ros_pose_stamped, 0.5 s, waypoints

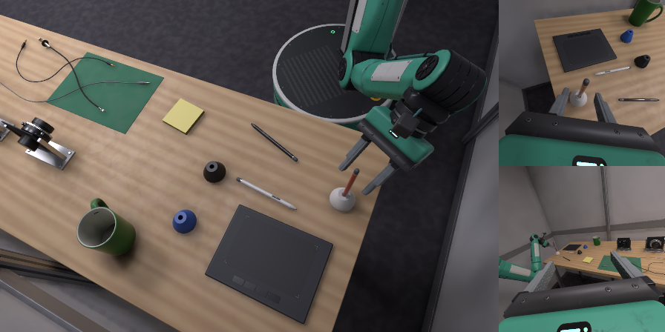R 546 -103 324, 27 96 -7, 96 -27 -4, 110. L 395 709 105, 64 19 -75, 29 -96 0, 49. Camera 606 884 672, -6 -43 -90, -94 33 -10
right_pose: {position: {x: 0.5458, y: -0.1029, z: 0.3238}, orientation: {x: -0.593, y: -0.429, z: -0.534, w: 0.423}}
right_gripper: {position: 0.1100}
left_pose: {position: {x: 0.3947, y: 0.7094, z: 0.1051}, orientation: {x: -0.925, y: -0.135, z: -0.353, w: 0.050}}
left_gripper: {position: 0.0495}

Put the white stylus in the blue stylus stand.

right_pose: {position: {x: 0.5457, y: -0.1026, z: 0.3235}, orientation: {x: -0.592, y: -0.429, z: -0.535, w: 0.423}}
left_pose: {position: {x: 0.3754, y: 0.6577, z: 0.1094}, orientation: {x: -0.969, y: -0.017, z: -0.235, w: 0.068}}
